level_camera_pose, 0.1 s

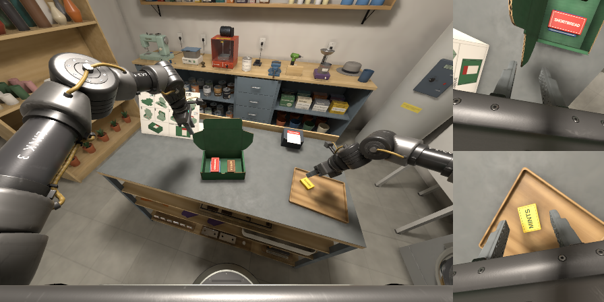R 421 595 415, -13 94 32, 93 0 38, 64. L -171 469 587, 17 98 14, 2 14 -99, 36. Base. Head 0 47. Camera 702, 0 73 68, 100 0 0
R605649354487594532593500538064 L457617397517598514502514401036 B500500500 E500500

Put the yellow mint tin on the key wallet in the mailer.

R605660353487594531592500538061
